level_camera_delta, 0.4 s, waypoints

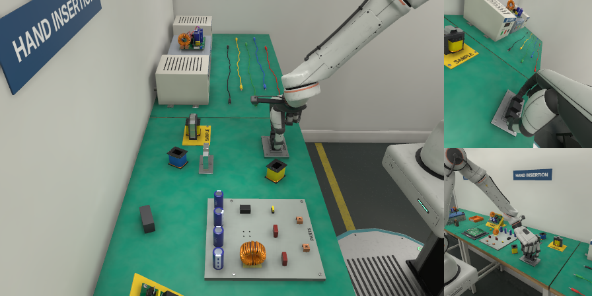R 183 646 930, 0 100 0, 1 0 100, 37, tips 21 27 176, 22 106 178, 9 64 89, -14 60 80, -31 59 73. Camera 690, 1 60 80, 100 -1 0

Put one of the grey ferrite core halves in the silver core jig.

R500506500500500500485t502526495i503475495m500499500r500500500l501500501
